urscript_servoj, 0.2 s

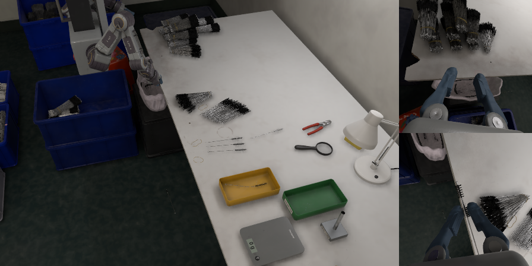R joints 150 3 -39 138 -48 -4 59, 329 -259 819, 41 36 -84, 90 0 44, 7. L joints 113 125 100 144 63 -10 102, 294 368 909, 79 -22 -58, -26 -97 1, 28. Torso joints 321. Base. Camera 70 -1850 2058, 21 67 -72, 96 -29 1
servoj([2.6181, 0.0521, -0.6835, 2.4166, -0.8442, -0.0677, 1.0280]) # right
rq_move(230) # right
servoj([1.9801, 2.1805, 1.7440, 2.5073, 1.1000, -0.1672, 1.7726]) # left
rq_move(157) # left
set_torso([0.321])
set_base([0.000, 0.000, 0.0000])

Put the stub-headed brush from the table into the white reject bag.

rq_move(227) # right
servoj([1.9805, 2.1817, 1.7434, 2.5070, 1.0992, -0.1669, 1.7705]) # left
set_base([-0.001, 0.004, 0.0001])
